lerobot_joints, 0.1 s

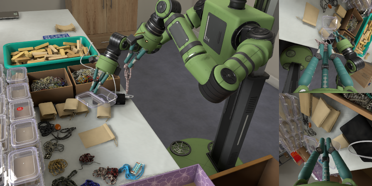R joints 51 12 -44 83 -144 75 70, 633 -2 90, 51 35 -78, -28 -80 -54, 7. L joints 78 40 -51 115 -107 101 131, 511 125 273, 45 -21 -87, 79 -36 50, 12. Torso joints 638. Camera 705 954 688, -23 -81 -54, -97 24 5
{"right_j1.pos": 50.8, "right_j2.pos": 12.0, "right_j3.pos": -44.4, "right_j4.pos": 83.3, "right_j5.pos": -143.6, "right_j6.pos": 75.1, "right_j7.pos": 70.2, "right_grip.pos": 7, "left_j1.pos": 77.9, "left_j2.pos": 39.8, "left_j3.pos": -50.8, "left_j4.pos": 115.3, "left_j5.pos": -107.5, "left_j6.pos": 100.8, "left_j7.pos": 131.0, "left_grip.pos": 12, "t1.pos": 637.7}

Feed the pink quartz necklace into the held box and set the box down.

{"right_j1.pos": 48.2, "right_j2.pos": 10.3, "right_j3.pos": -46.8, "right_j4.pos": 89.5, "right_j5.pos": -147.7, "right_j6.pos": 78.0, "right_j7.pos": 76.2, "right_grip.pos": 0, "left_j1.pos": 77.9, "left_j2.pos": 39.8, "left_j3.pos": -50.7, "left_j4.pos": 115.4, "left_j5.pos": -107.5, "left_j6.pos": 100.8, "left_j7.pos": 130.9, "left_grip.pos": 0, "t1.pos": 637.7}
